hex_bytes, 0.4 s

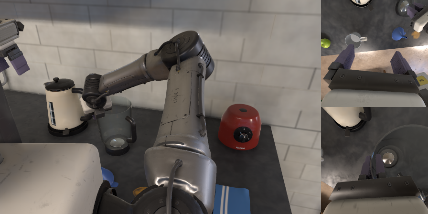R -235 468 772, -21 82 54, 90 -6 44, 11. L -463 272 720, 18 98 13, 88 -10 -46, 94. Base. Camera 1550, 0 50 87, 100 0 0

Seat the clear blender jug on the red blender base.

8BB97864D7D07FD852FFF800800800800800800000800800800
